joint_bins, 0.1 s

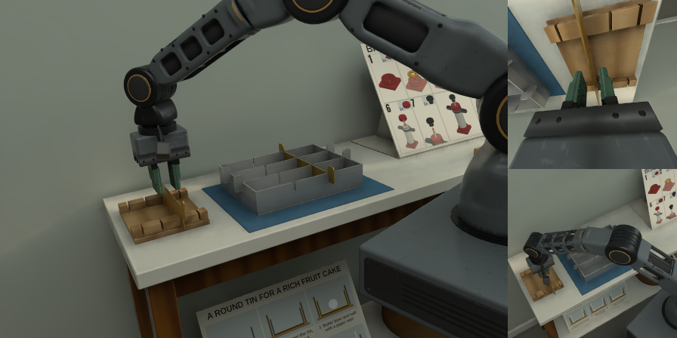R joints -26 51 68 0 61 42, 577 258 71, 0 0 -100, 26 97 0, 23. Torso joints 500. Base. Camera -149 638 374, 73 -60 -34, -66 -75 -8

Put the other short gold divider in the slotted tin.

128 131 127 128 126 128 63 128 128 128 128
